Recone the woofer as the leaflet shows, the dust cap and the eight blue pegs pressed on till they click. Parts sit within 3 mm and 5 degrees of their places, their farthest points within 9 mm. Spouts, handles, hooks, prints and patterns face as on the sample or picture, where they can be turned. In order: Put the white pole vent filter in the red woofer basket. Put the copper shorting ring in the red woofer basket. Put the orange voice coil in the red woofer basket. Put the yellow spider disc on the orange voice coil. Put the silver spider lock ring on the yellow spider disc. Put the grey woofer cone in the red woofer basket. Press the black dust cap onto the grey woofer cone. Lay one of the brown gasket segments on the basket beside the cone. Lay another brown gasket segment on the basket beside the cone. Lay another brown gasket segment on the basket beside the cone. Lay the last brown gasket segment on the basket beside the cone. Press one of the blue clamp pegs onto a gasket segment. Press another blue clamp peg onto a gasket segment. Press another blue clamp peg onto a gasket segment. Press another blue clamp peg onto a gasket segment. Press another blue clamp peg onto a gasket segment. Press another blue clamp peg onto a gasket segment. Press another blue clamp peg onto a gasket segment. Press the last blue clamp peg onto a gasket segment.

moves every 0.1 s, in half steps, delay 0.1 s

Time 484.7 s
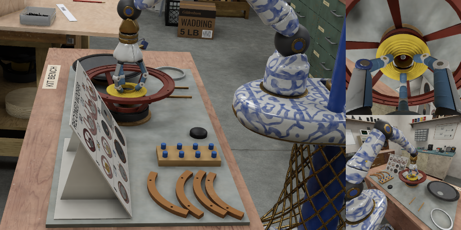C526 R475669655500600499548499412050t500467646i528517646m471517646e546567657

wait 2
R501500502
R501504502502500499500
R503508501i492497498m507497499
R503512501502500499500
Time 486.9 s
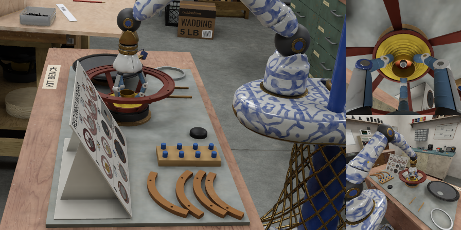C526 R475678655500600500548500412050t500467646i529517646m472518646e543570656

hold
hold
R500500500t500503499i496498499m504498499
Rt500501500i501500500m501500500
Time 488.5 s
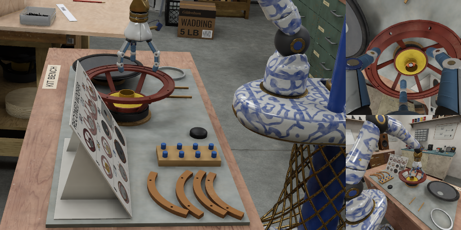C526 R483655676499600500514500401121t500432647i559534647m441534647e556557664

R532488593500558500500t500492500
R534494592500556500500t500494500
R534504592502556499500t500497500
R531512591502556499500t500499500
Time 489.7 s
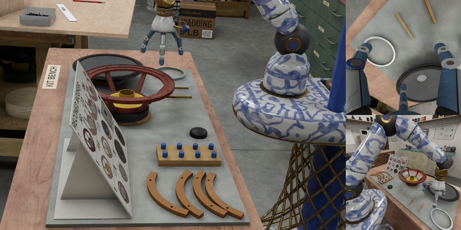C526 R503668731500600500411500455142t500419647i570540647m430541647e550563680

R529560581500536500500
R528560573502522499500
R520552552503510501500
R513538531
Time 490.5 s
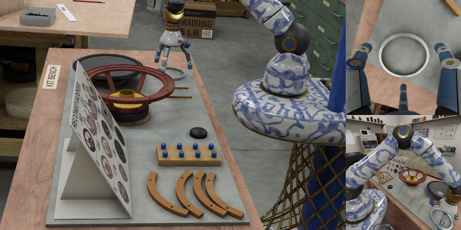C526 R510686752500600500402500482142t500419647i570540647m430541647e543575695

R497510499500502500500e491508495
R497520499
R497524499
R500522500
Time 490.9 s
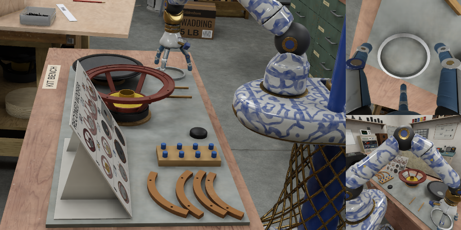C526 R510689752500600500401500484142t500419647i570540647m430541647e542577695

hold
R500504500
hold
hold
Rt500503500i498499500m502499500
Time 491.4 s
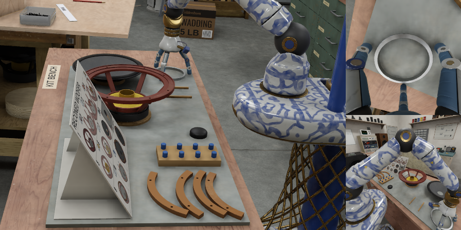C526 R510692752500600500401500483142t500419647i570540647m430541647e541579696

Rt500508500i494496500m507496500
Rt500512500i491495500m510494500
Ri491495499m509495499
Rt500500501i498499501m502499501
Rt500502502i494496503m505497503
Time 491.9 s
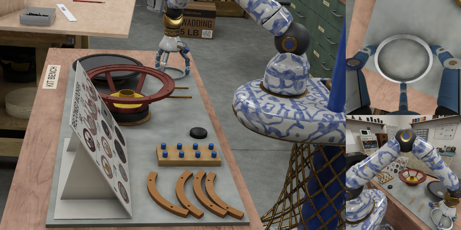C526 R510692752500600500401500483128t500428647i562536646m438536646e541579696

R500496500t500506502i490494504m509494504
R500484500
R498470496t500509500i489494501m511494501
R493452479500502500500
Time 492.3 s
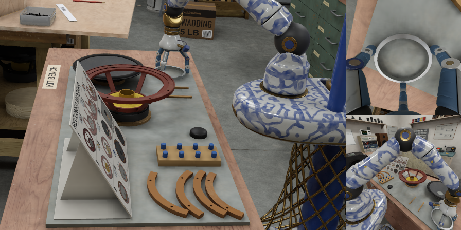C526 R510690752500600500401500483126t500428648i561535648m439535649e541578696

R485440459t500508501m510495501
R478434437500506500500
R474434426500510500500
R472436423500514500500
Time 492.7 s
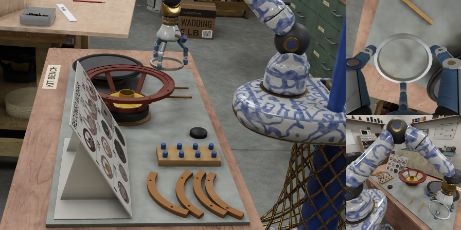C526 R506677742499600501401499487125t500429647i561535647m439535648e545570688

R472438421499518498500
R471438419499520498500e519476436
R470440417500522500500
R468446413498522501500
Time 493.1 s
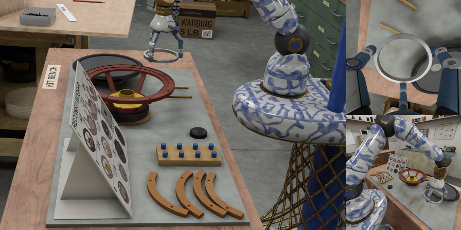C526 R500663725500600501400500501125t500429647i561535647m439535648e549563674

R468454413497522499500
R468462412499522498500
R465468406500522500500
R466476403498522501500
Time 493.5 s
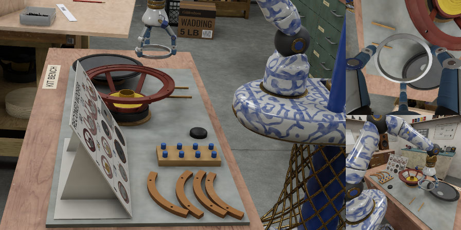C526 R492653703500600501402499520125t500429647i561535647m439535648e555559660

R466488403498522501500
R464498402500522500500e496512450
R464506402500522500500e491516447
R466516403498522501500e489520453
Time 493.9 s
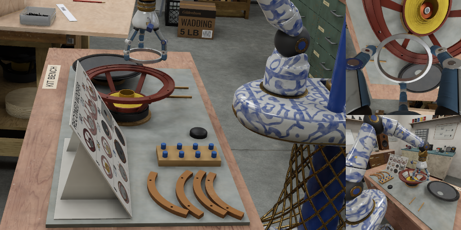C526 R486652684500600501406499534125t500429647i561535647m439535648e555560653

R467526405498520501500
R469538409500518500500
R470550417500516500500
R477564434498512501500
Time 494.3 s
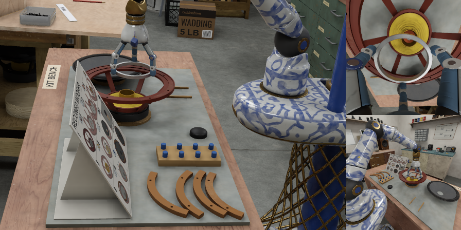C526 R478660662500600501413500549125t500429647i561535647m439535648e550568640

R483572453498506501500
R491562473499502503500
R498546490
R501524497t500509502i490493502m510496502
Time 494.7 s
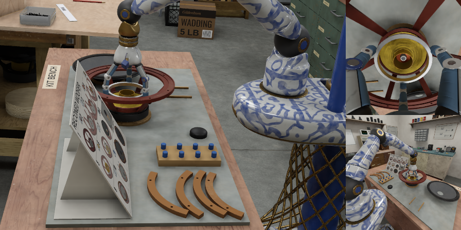C526 R476673655500600500414500552125t500429647i561535647m439535648e547573637

hold
hold
hold
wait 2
R499502503499500498500
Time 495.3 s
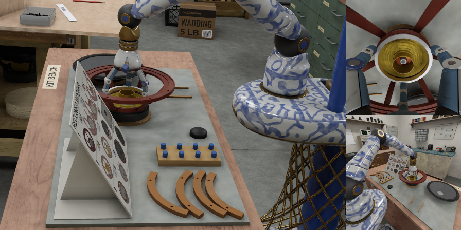C526 R475675654499600500414499552125t500429648i561535647m439536648e546574636

R499506503
R499508503499500498500
R501510502
R501510502
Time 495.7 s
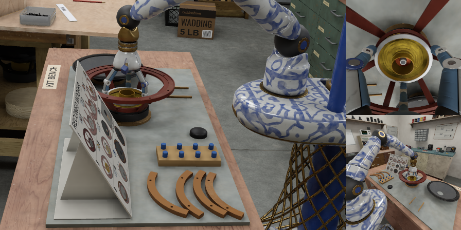C526 R475676655500600500414501552125t500429648i562535647m439536648e545575637

R501508502
R500508500
R500508500
R500504500
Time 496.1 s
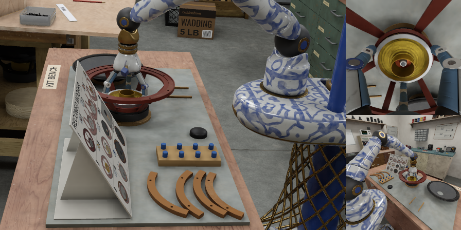C526 R475678655500600500414500552126t500429648i562535647m439536648e544576637

R500500500
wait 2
Rt500506501i492495502m507496501
R500500500t500502501i497498501m502499501
R500498500t500499500i501500500m499500500
Rt500499500i501501500m499501500
R500494500t500498500i502501500m498501500
R500488500t500498500i502501500
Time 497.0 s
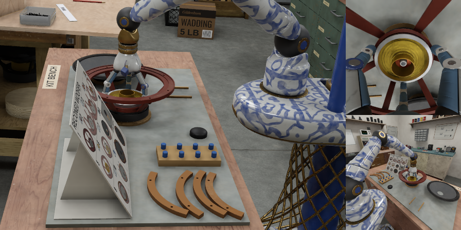C526 R475678655500600500414500552128t500428648i563536647m438536648e544576637

R500478500t500496500i503502500m497502500
R501474502t500496500m497501500
R501482502t500497499m497501499
Ri501501499m498501499
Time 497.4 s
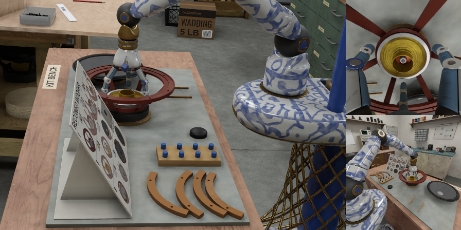C526 R475674655500600500414500552136t500424648i566538647m435538648e545574637

hold
hold
R501476502t500507500i496498500m504498500e507494495
R500452506t500512500i491495500m509495500
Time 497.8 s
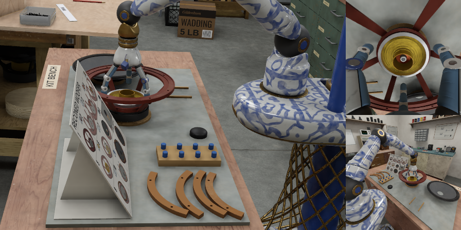C526 R475673655501600500414501552139t500423647i567539646m433539647e546574637

R504430524498500505500t500512500i489494500m510494500
R508422544494500511500t500508500i490494500m509494500
R513434573488498518500t500505500i490494500m509494500
R516454591482498525500t500504500i490494500m509494500
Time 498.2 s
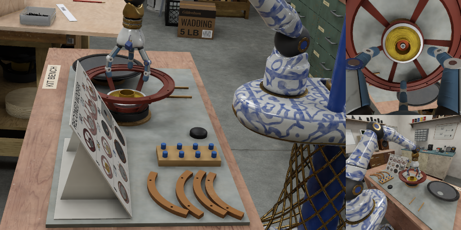C526 R476658662494600496414497551112t500436647i555532647m444532647e551567641

R517476603480498530500t500504500i490494500m509495500
R519492609480498534500t500506500i490494500m510495500
R519504609478498535500t500508500i490494500m510495500e517480584
R517512610478498535500t500509500i490494500m510494500
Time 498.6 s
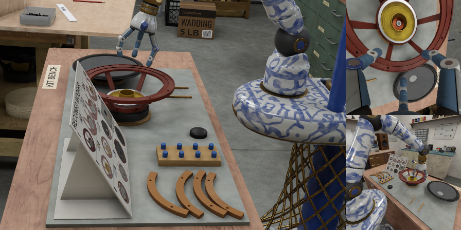C526 R480654687469593479416483552087t500443647i542524647m457525647e559555663

R517520608480498534500t500509500i490494500m510494500
R518522607480498536500t500508500i490494500m510494500
R518528605480498536500t500509500i490494500m511494500
R518532605479498537500t500512500i489494500m511494500
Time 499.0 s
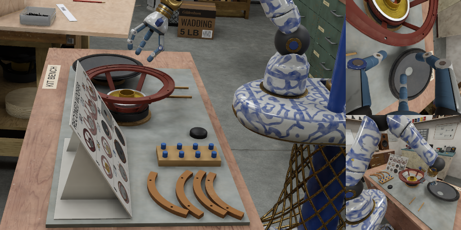C526 R483658709447577465421470554063t500454647i531518647m468518647e556559682

R518538605479498537500t500512500i495498500m505497500e465564608
R517542603480498536500t500513500i495497500m505497500
R515546600481498534500t500510500i499499500m502499500
R515548598483500531500t500503499i493496498m507496498
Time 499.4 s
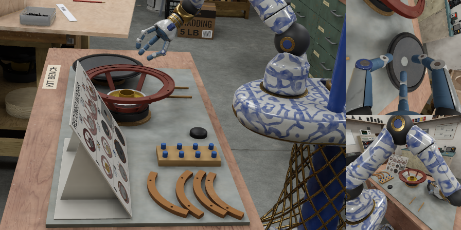C526 R485665729432558455428461558044t500467647i524514647m475515647e551570700

R513550594488500524500t500503500i499499500m502499500
R509548585494500516500t500503499i499499499m502499499
R503542559t500507499i497498499m504497499
R497534534499502503500t500501500i501500500m499500500
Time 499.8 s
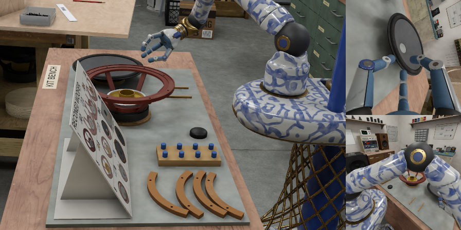C526 R487675748425543450434455560036t500472647i522512646m478513646e550590722

R495518513t500502499i496498499m503498499
R497506503t500500501i502501501m498502501
hold
Ri503502501
R499500498
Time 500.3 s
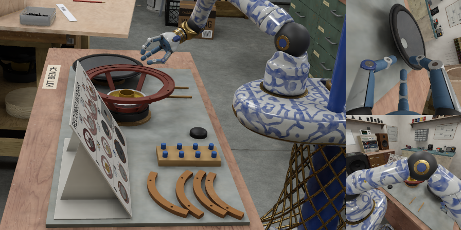C526 R487679751424542450435455561034t500474647i521512646m479513647e551596726

R491504493m499500500
R482510488
R476514484
R476512484
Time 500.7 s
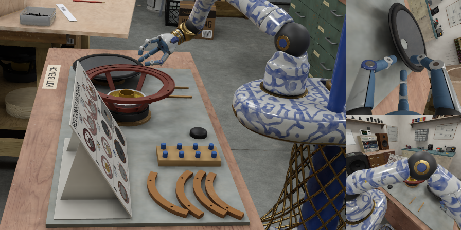C526 R484680749424542450435455561036t500474647i523513646m478513647e550597725

R476510484
R476510484e482506484
R476508484e483506485
R479506485
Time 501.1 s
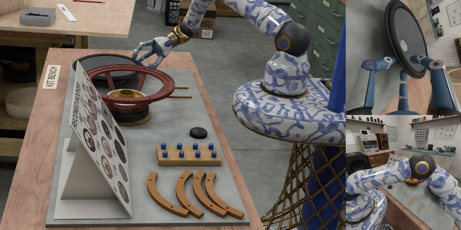C526 R479682746424542450435455561036t500474647i523513646m478513647e547599723

R487502490
hold
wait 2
Rt500506500i496498500m504497500
hold
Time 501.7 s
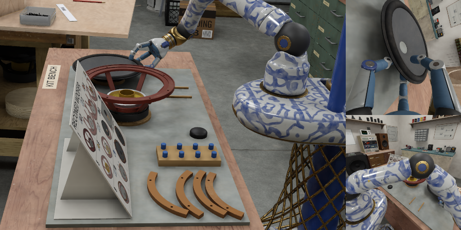C526 R476683744424542450435455561036t500474647i523513646m478513647e545599722

Rt500506500i496498500m504497500
Rt500506500i496498500m505498500
Rt500506500i496498500m505498500
Rt500506500i496498500m505498500
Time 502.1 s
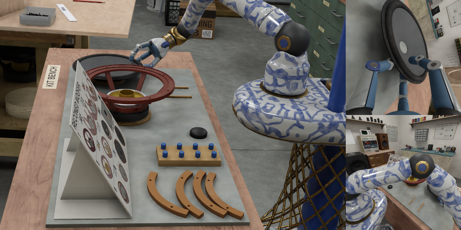C526 R476683744424542450435455561023t500483647i518511646m483510647e545599722

Rt500506500i496498500m505497500
Rt500506500i496497500m505497500
Rt500506500i496497500m505497500
Rt500506499i496497500m505497499
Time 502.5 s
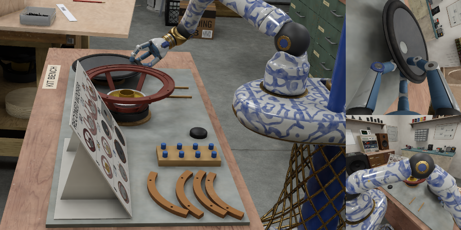C526 R476683744424542450435455561012t500489647i514508647m488507647e545599722

Rt500505500i496497500m505497500
Ri500500499m505497500
Rt500503499i500500499
Rt500506496i493495496m505497496
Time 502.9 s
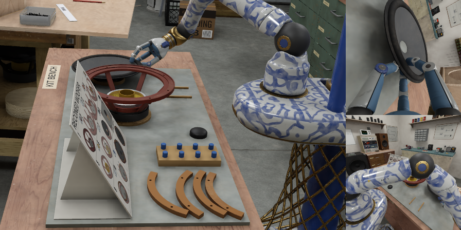C526 R476683744424542450435455561004t500493648i512507648m492505647e545599722

Rt500514492i482489490m515491489
Rt500520487i474484483m523486481
Rt500521486i474484481m525485479
hold
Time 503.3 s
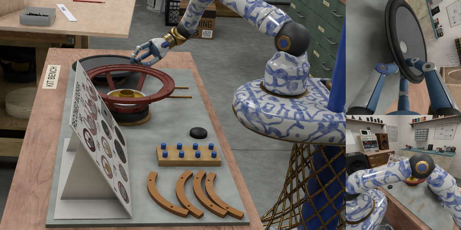C526 R476683744424542450435455561000t500496646i510507646m494505646e545599722

hold
R500486500
R500470500
R500450500
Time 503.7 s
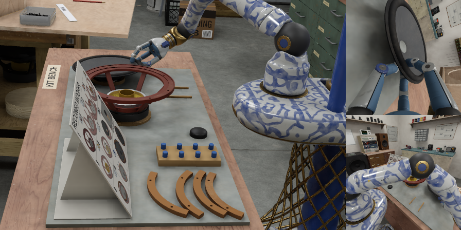C526 R476682744424542450435455561000t500496646i509506646m494504646e545598722

R500436500
R500416500
R500400500
R500394500
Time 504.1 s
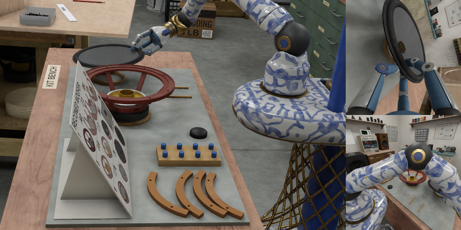C526 R476668744424542451435455561000t500496646i509506646m494504646e548589718

R500394500498498501500e519450473
R499394498498496501500i475484481
R498392496500494500500
R501394493500494500500
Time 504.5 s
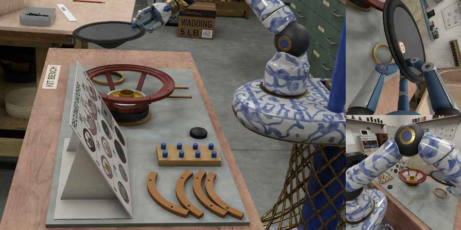C526 R476645744425542450434455560000t500496646i509506646m494504646e553577712

R504396483498494501500
R506400472498494501500
R510406457501494502500
R516418439501494502500
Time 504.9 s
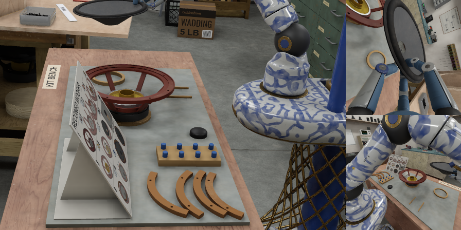C526 R477623740427543447432455558000t500496646i509506646m494504646e559567706

R519432425498494501500
R522450411498494501500
R523468404498494501500t500519487i475484480
R526490401500494500500
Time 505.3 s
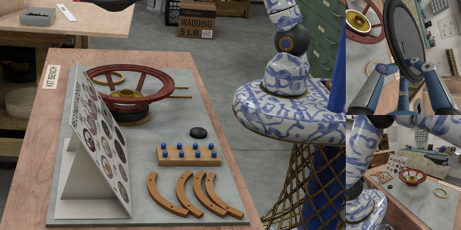C526 R481608725429542444430455555000t500496646i509506646m494504646e568556695

R526508401500494500500
R525526403500494500500
R524542408500494500500
R523554415497492499500t500519488
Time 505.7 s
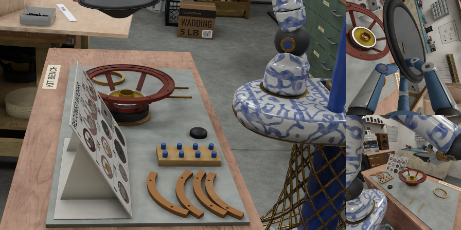C526 R487609703430542442428454553000t500496646i509506646m494504646e578548684

R522564422
R518574430500494500500
R517580437500494500500
R515586446e459512500
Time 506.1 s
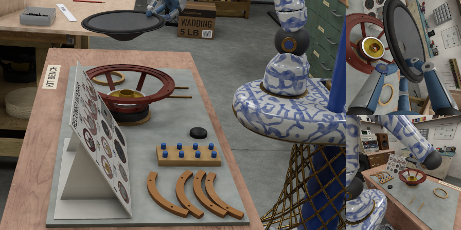C526 R492623685433541439426454550000t500496646i509506646m494504646e580547680

R511592454500496500500
R508594466
R507592480
R504572490
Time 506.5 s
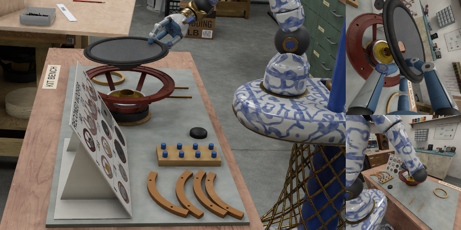C526 R494645675434541436425454548000t500496646i509506646m494504646e565553683

R502550495
R502524499
hold
R500500500
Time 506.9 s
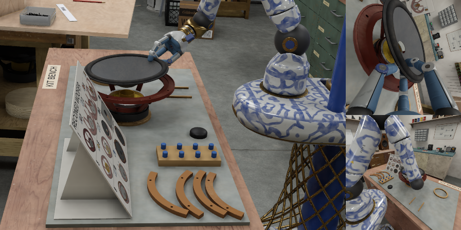C526 R495654674434541436425454548000t500496646i509506646m494504646e560557685

R500500500
hold
R501502502502500499500
R499506503506500500500
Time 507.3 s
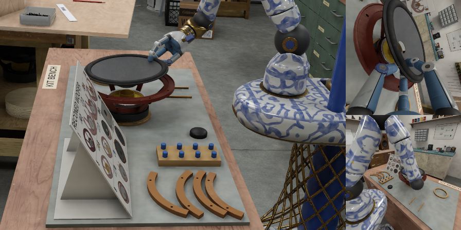C526 R495655674434541437425455548000t500496646i509506646m494504646e560557685

R499508503507500501500
R498510501507498501500
R500510500
R500510500504500498500
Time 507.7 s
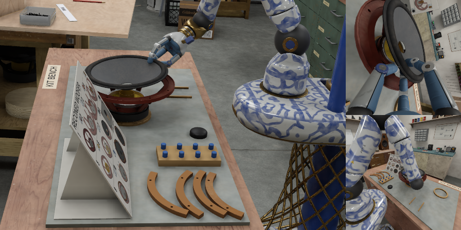C526 R495657674435544438425452545000t500496646i509506646m494504646e560557685

R500510500
R500510500
R500510500
R500510500
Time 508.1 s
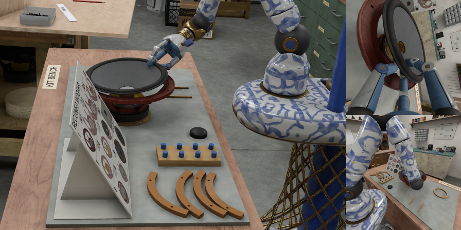C526 R494659674435545439425452545000t500496646i509506646m494504646e558558685

R500510500
R500510500
Ri475483480
hold
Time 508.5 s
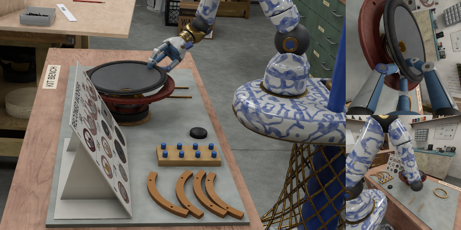C526 R494661674435545439425452545000t500496646i509506646m494504646e556559686

hold
R501500502t500510494i486491491m513492491
Rt500501500i499500500m501500500
R503498501t500499500i501500500m499500500
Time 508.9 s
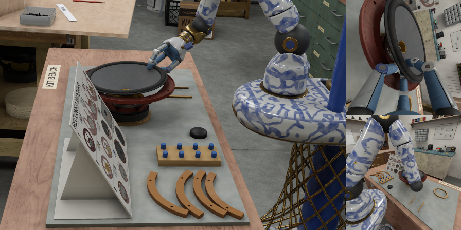C526 R494661674435545439425452545000t500495646i510507646m494504646e556559686

R503496501t500499500i501501500m499501500
Rt500498499i501500499m498501499
R501498502t500498499i501501499m498501499
R501496502t500490500i507504499m493504500
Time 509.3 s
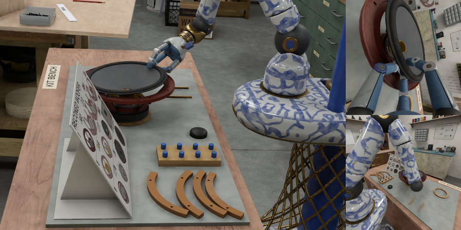C526 R495661675435545439425452545005t500493646i512508647m492506646e557559686

R503496501t500486501i511506500m490505501
R503498503i509505501
R505498507t500493500i504502500m494503500
R512496512i499499500
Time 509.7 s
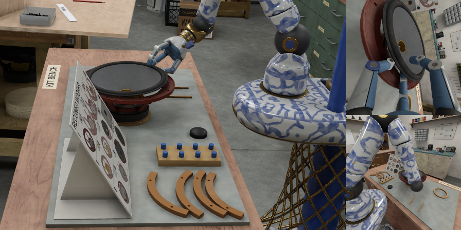C526 R495661675435545439425452545027t500480647i521513646m483510647e557559686

R521494519
R524494522t500499500
R523492523
R523490523
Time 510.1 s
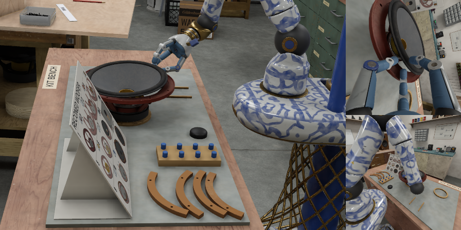C526 R500659679435545439425452545028t500478646i520511646m481511646e559558687

R522488521
R519488520
R518488518
R511492511
